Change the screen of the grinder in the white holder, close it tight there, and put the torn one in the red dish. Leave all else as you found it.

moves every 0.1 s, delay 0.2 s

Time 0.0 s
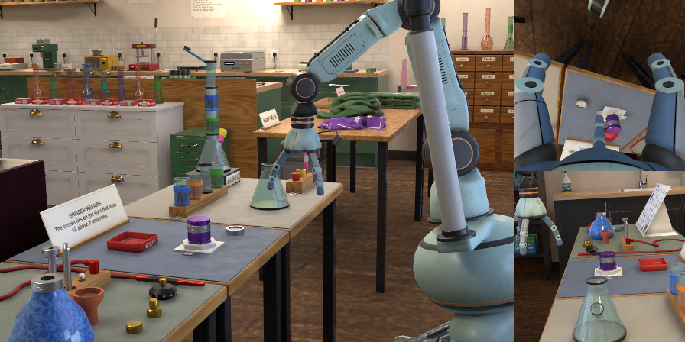C511 R528601719500600500448501415142t500418647i571541647m429541647e600490729

hold
B502502500
B506508500
B511515500
B517522500
B521527500
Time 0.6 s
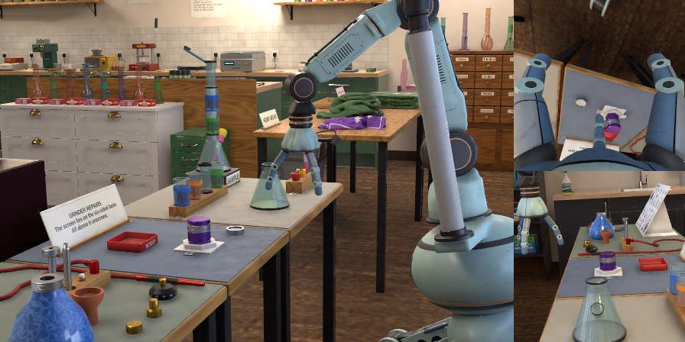C511 R524600718500600500448500415142t500418647i571541647m429541647e596490727

B524530500
B525532500
B525532500
B523530500
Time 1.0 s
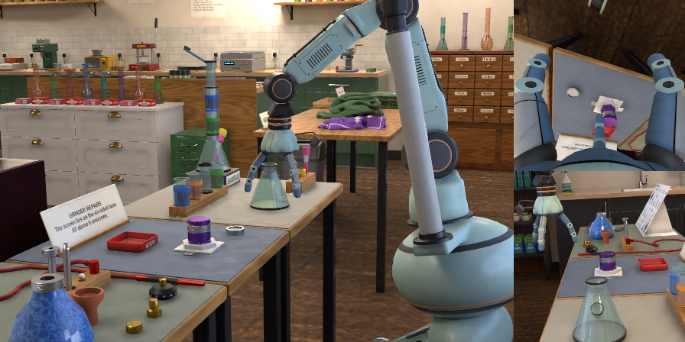C511 R509600712500600500448500415142t500418647i571541647m429541647e581490721

B520526500
B516521500
B511514500
B505506500
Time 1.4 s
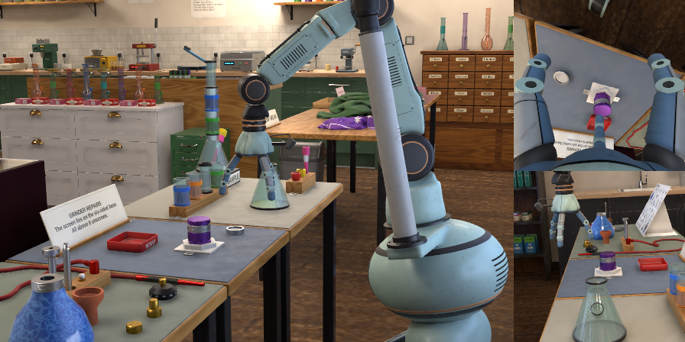C511 R494601707501600500448501415142t500418647i571541647m429541647e567490716

hold
hold
hold
hold
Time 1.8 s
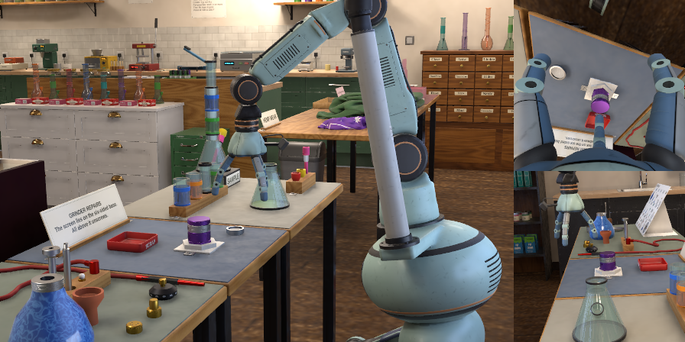C511 R493600706500600500448500415142t500418647i571541647m429541647e565490715

hold
hold
R496501500500510500500t500508500i493496500m507496500
R491502500500523500500t500512500i490494500m510494500
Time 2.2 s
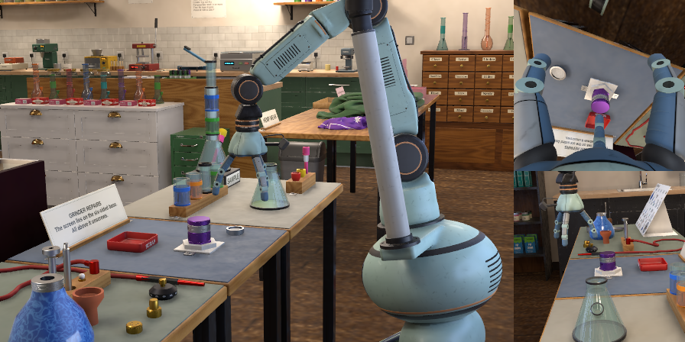C511 R493600706500600500448500415142t500418647i571541647m429541647e565490715

R486503500500535500500t500511500i490495500m510495500
R482504500500544500500t500508499i491495499m509495499
R480505500500548501500t500506500i491495500m509495500
R479506500500549501500t500505500i491494500m509494500
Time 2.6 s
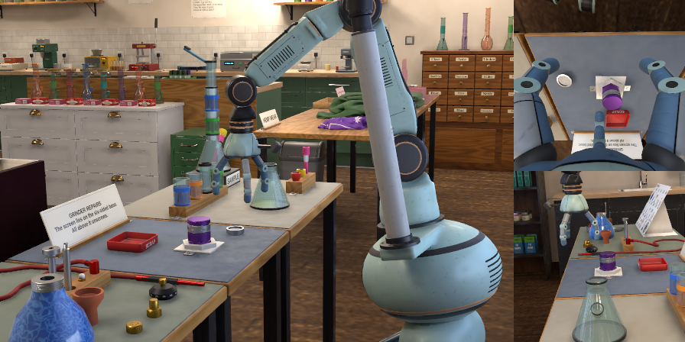C511 R487602706501600500414501450120t500432647i559534647m441534647e560491715

R478507500499549500500t500506500i490494500m510494500
R478508500499549500500t500507500i490494500m510494500
R478509500500549500500t500508500i490494500m510494500
R478508500500549500500t500508500i490495500m510495500
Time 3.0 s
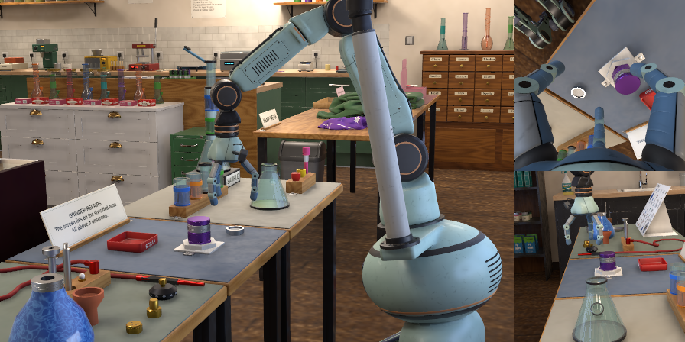C511 R478605706501600500403501523097t500439647i547527647m453527647e550495714

R478508500500549501500t500508500i496498500m504498500
R478509500500549501500t500508500i496498500m504498500
R480509500500549500500t500508500
R482508500500549500500t500503500i494496499m506496499
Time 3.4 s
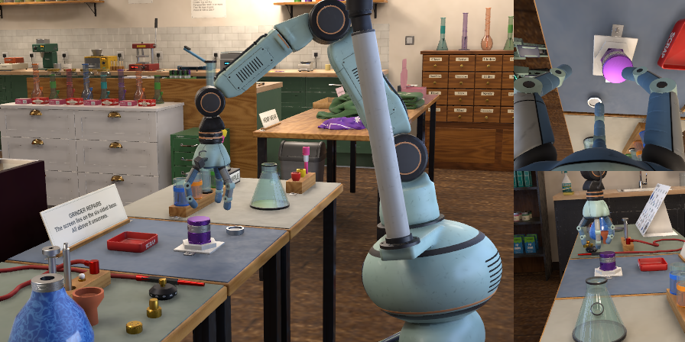C511 R468609706500600500444500583078t500450647i539523647m461523647e541499714

R487508500500549500500t500514497i480488494m520488494
R491509500500549500500t500505499i494497499m506497499
R495514500500549500500t500501500i506503501m494503501
R499519500500549501500
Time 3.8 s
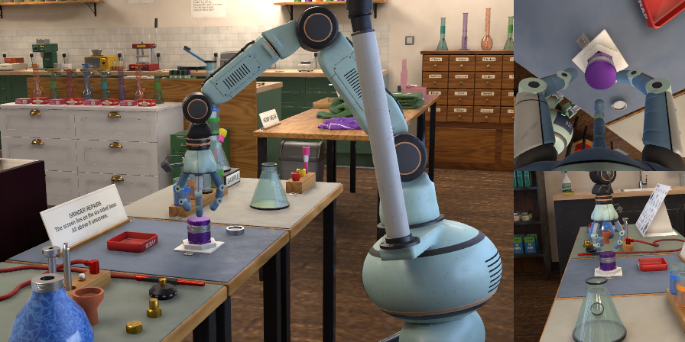C511 R462613706501600500516500599050t500461645i526515644m474515644e535503713

R500521500500549501500t500498501
R500520500500547500500
R500519500500539500500m499501500
R500517500500528500500t500506500i495497500m505497500
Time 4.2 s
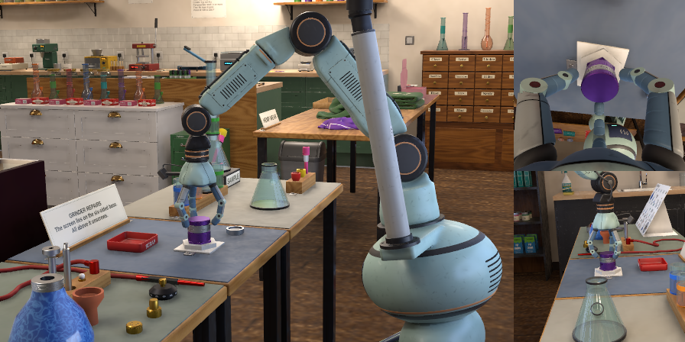C511 R461621706500600500578500563069t500457646i537521646m463521646e531506713

R500512500500516500500t500512500i490494500m510494500
R500507500t500506500i496498500m504498500
R500503500t500509498i488493497m512493497
Rt500520492i474485488m526485488
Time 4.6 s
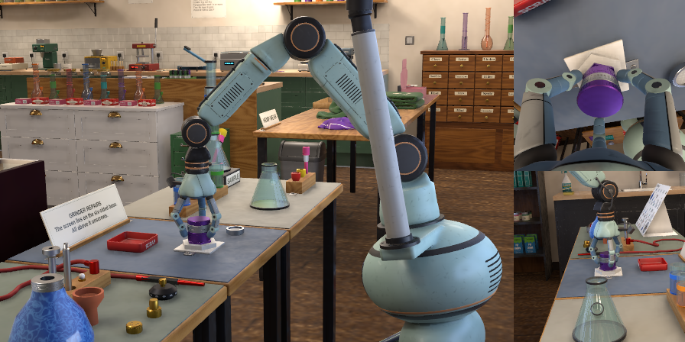C511 R461627706500600500592500539055t500466647i531517647m469518647e528508713

Rt500531485i461478476m539478476
Rt500533484i460478474m540477474
Rt500532484
Rt500531485i461478475
R500500500500498500500
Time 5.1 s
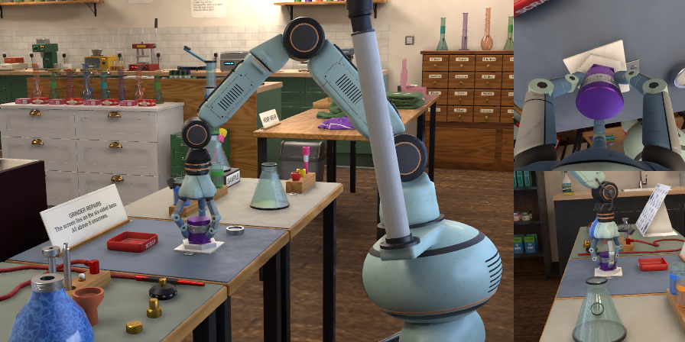C511 R461627706500600500592500539050t500468645i528516645m471517645e528508713

R500500500500488500500
R500499500500475500500
R500499499500459500500
R500500499500448500500
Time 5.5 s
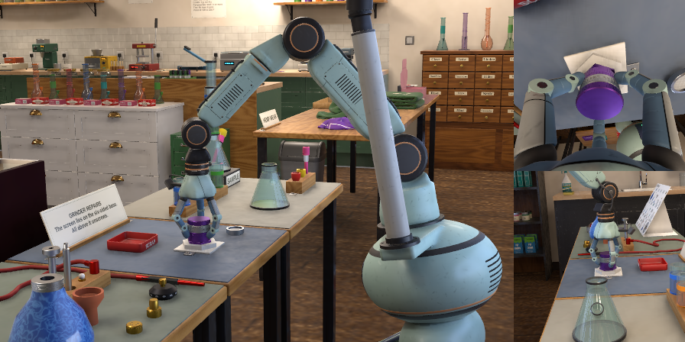C511 R461627706500600500583500556049t500468645i528517645m470516645e528508713

R500499499500443501500
R500499500500442501500
R500500500500442500500
R500500500500442500500
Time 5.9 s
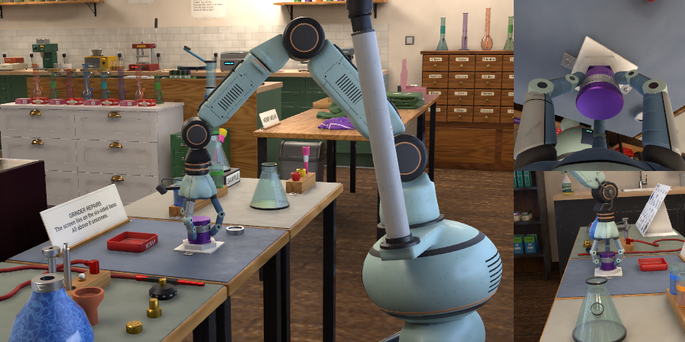C511 R461627706500600500514500599049t500468645i528516645m471517645e528508713

R500499500500442500500
R500499500500443500500
R500500500500442501500
R500500500500442501500
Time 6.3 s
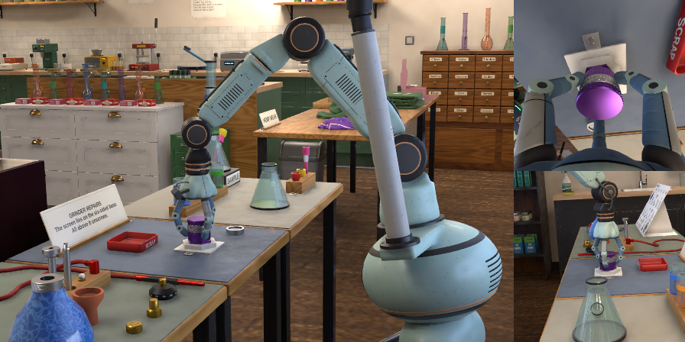C511 R461627706501600500432500574049t500468645i528516645m471516645e528508713

R500499500500442500500
R500500500500442500500
R500500500500442500500
R500499500500443500500
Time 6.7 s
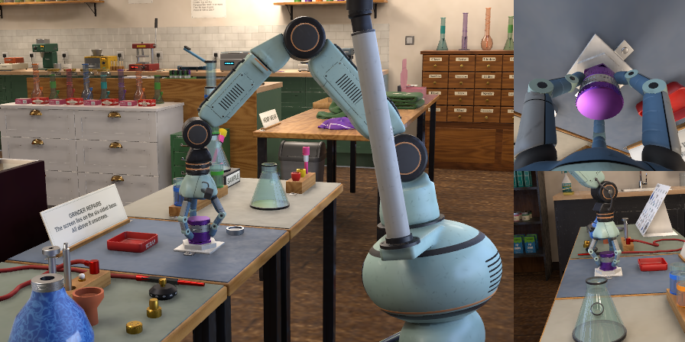C511 R462627706500600500400500494049t500468645i528516645m471516645e528508713

R499499500500442500500
R499500500500442501500
R500500500500441501500
R500499500500441500500
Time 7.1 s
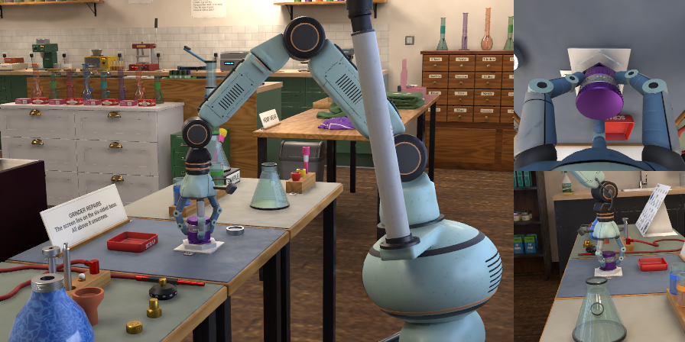C511 R462627706500600500441500420049t500468645i528516645m471516645e528508713

R499499500500441500500
R499500500500442500500
R500500499500443501500
R500500499500442501500t500524490i469482483m532482483
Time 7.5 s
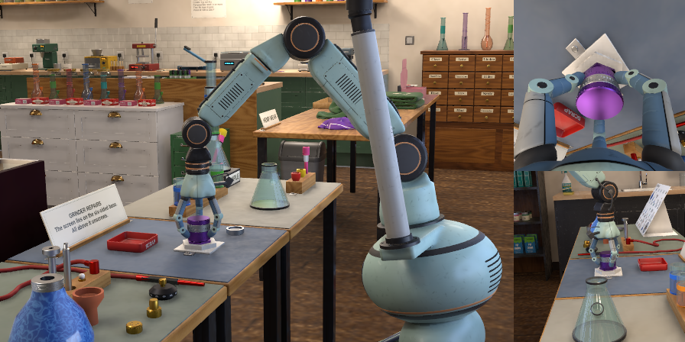C511 R461627706500600500525500403049t500468645i528516645m471517645e528508713

R500499500500442500500t500509497i488494496m512493496
R500499499501444500500t500499500i501501500m499500500
R500500500500455501500t500497500i502502500m497501500
R500500500500470500500t500496500i503502500m496502500
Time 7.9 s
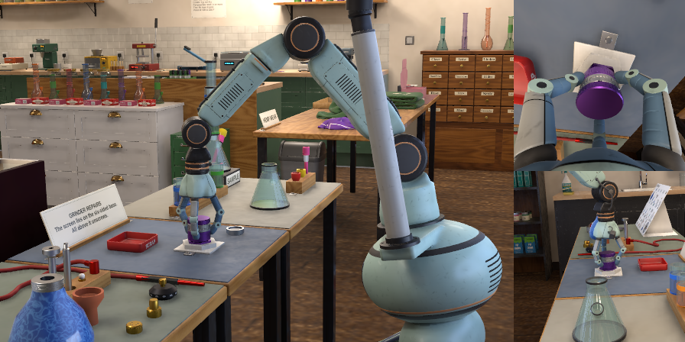C511 R461627706500600500590500457052t500467645i530517646m470517646e528508713

R500500500500495500500
R500500499500519500500
R500500500500540500500t500498500i502501500m499501500
R500500500500553500500t500498501i502501501
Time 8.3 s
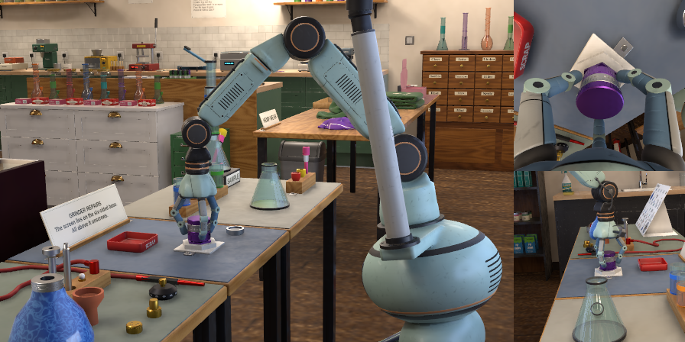C511 R461627706500600500595500469060t500463646i532518646m466519646e528508713

R500500500500557500500t500498501i502501501m499501501
R500500500500558500500t500498501
R500500500499558500500i501501500
R500500500499558500500
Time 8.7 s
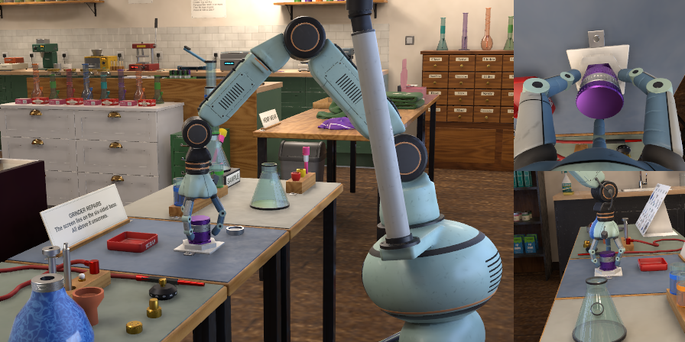C511 R461627706500600500540500408064t500460646i534520647m465520647e528508713

R500500500500559499500
R500500500500557499500
R500500500500558500500
R500500500500558500500
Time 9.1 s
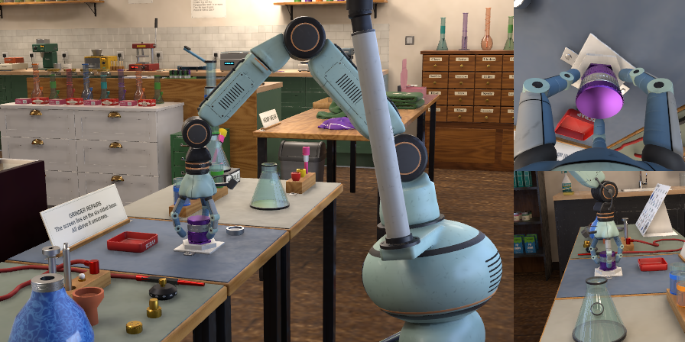C511 R461627706500600500454500411065t500460647i535520647m465520647e528508713

R500500500499558500500
R500500500499559500500
R500500500500557500500
R500500500500558500500
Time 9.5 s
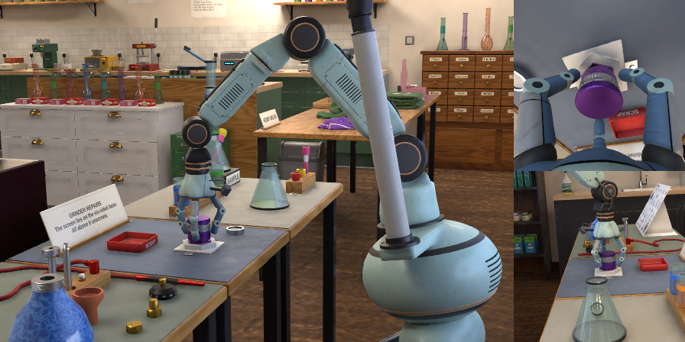C511 R461627706500600500402500479065t500460647i535520647m465520647e528508713

R500500500500559500500
R500500500500556500500t500505500i495497500m505498500
R500500500499545500500i491495500
R500500500499531500500t500505500i496497500m505497500
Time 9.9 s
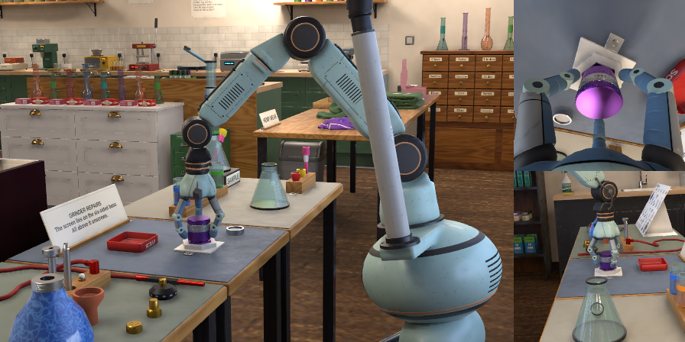C511 R461627706500600501421500561063t500461647i534520647m466519647e528508713

R500500500500505500500t500505500i496497500m505497500
R500500500500480500500t500501500i499500500m501499500
R500500500500460500500t500513496i482490494m517490494
R500500500500448500500t500526489i467481482m532482482
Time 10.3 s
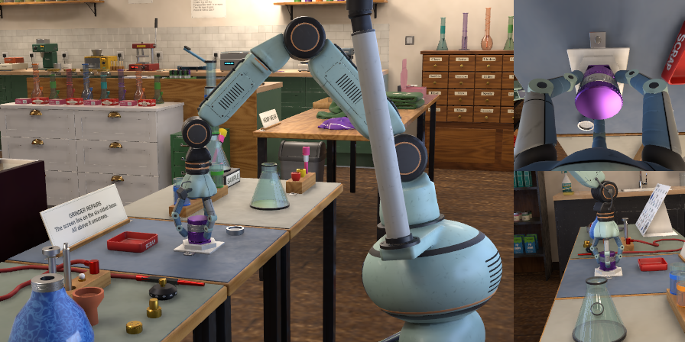C511 R461627706500600500429500570054t500465647i530517647m469518647e528508713

R500500500501444500500t500534483i460477472m541477473
R500500500501441500500t500532485i462478475m539479476
R500499500500442500500t500530486i462479476m538479477
R500499500500442500500
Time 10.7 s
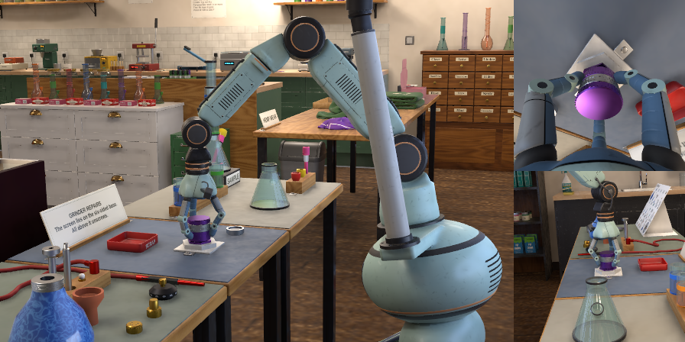C511 R461627706500600500400500495049t500468646i528516646m471516646e528508713

R500499500500442501500
R499499500500442501500
R499499500500442500500
R499499500501442500500
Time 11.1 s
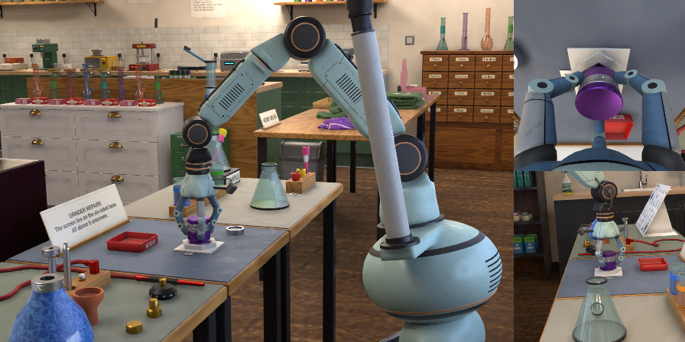C511 R462627706500600500441500420050t500467646i528516646m471516646e528508713

R499499500500442501500
R499499500500442501500
R499499500500442501500m539480476
R499499499500442500500t500523490i470483484m531484484
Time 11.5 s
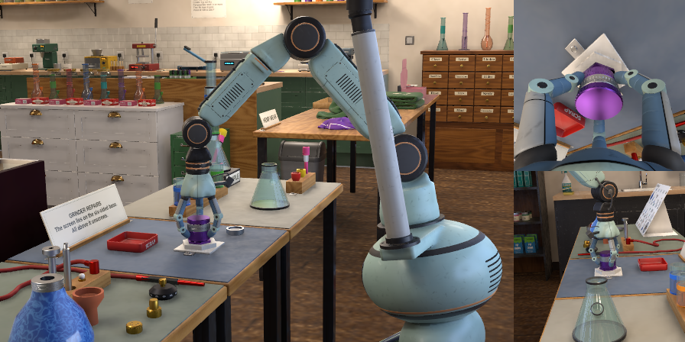C511 R462627706500600500525500403050t500468646i528516646m471516646e528508713

R499499499500443500500t500508498i489494497m511494497
R500499499500444501500t500499500i500501500m499500500
R500500499500454501500t500497500i502501500m497501500
R500500499500467501500t500495500i503502500m496502500
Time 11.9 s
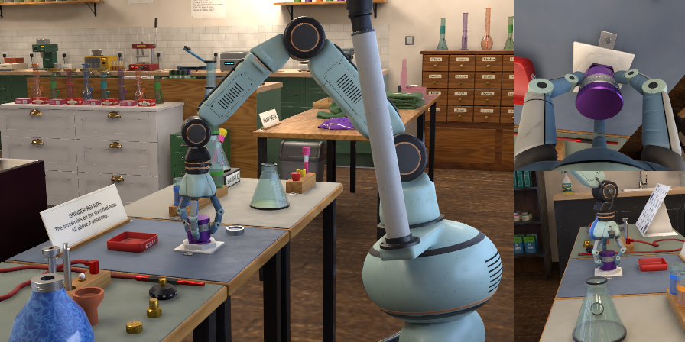C511 R461626706500600500590500456052t500466646i530517647m470517647e528508713

R500500500500482500500t500494500i505503500m495503500
Ri505503500
Ri503502500m498501500
hold
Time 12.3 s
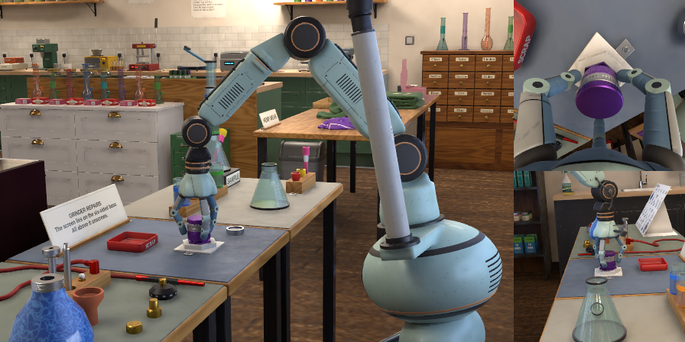C511 R461626706500600500599500487064t500460646i534520647m465520647e528508713

R500500500500502500500
R500500500500512500500
R500500500500525500500
R500500500500540500500
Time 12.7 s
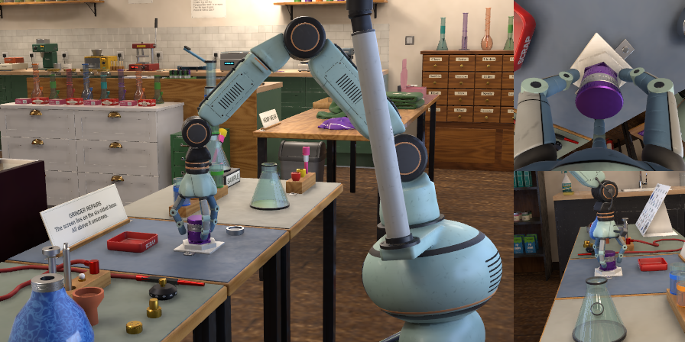C511 R461626706500600500598500479066t500459646i535520647m465520647e528508713

R500500500500553500500
R500500500500558500500t500500501
R500500500500558500500
R500500500500558500500
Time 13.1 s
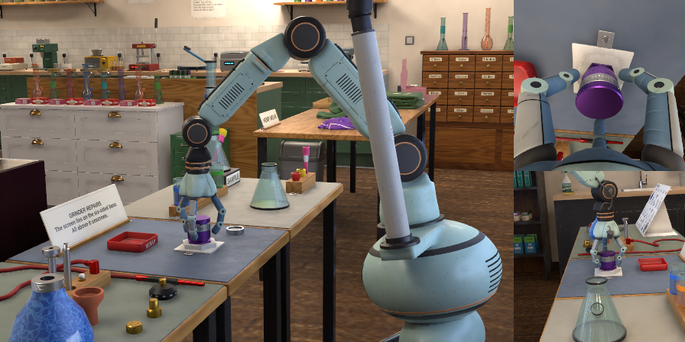C511 R461626706500600500559500419066t500459646i535520647m465520647e529508713

R500500500499558500500
R500500500499558500500
R500500500500558499500
R500500499500558499500
